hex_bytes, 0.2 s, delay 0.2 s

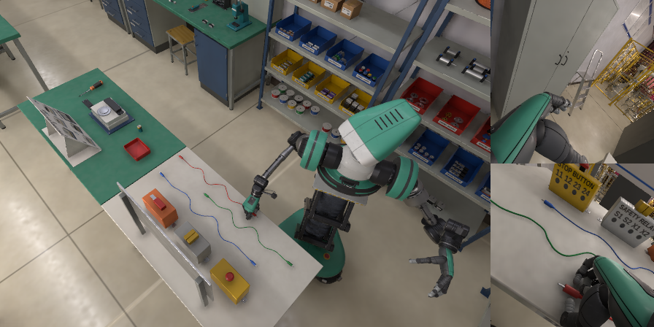R 119 1570 771, 13 99 -8, -64 2 -77, 15, tips 17 26 107, 17 68 107, 6 44 75, -10 40 66, -21 39 60. L 674 1074 302, -87 41 -27, -33 -9 94, 96, tips 15 12 123, 21 -106 124, 4 -106 125, -13 -107 122, -28 -104 102. Base. Camera 1566, 4 81 58, 100 -5 0

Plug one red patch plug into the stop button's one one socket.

800800800800800800E9780E8498028177BD7FD800800800800800800800800800800800800800800800000800800800800800800800800800800800800800800800800800800
